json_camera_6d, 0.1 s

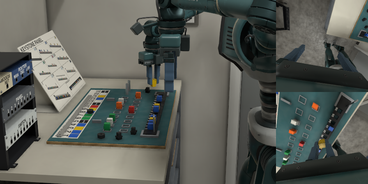R 61 -44 1787, 1 96 29, 85 -16 50, 21. L 83 -30 1125, 2 96 30, 14 -30 95, 110. Base. Camera 1487, -2 -96 -30
{"right": {"position": [0.061, -0.044, 1.787], "rotation": [-0.520, -0.242, 0.819, 0.854, -0.159, 0.495], "gripper": 0.021}, "left": {"position": [0.083, -0.030, 1.125], "rotation": [-0.990, -0.025, 0.138, 0.139, -0.295, 0.945], "gripper": 0.110}, "base": [0.000, 0.000, 0.000]}

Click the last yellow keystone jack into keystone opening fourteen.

{"right": {"position": [0.078, -0.044, 1.832], "rotation": [-0.124, -0.288, 0.950, 0.992, -0.049, 0.115], "gripper": 0.000}, "left": {"position": [0.083, -0.029, 1.126], "rotation": [-0.990, -0.025, 0.138, 0.139, -0.295, 0.945], "gripper": 0.110}, "base": [0.000, 0.000, 0.000]}
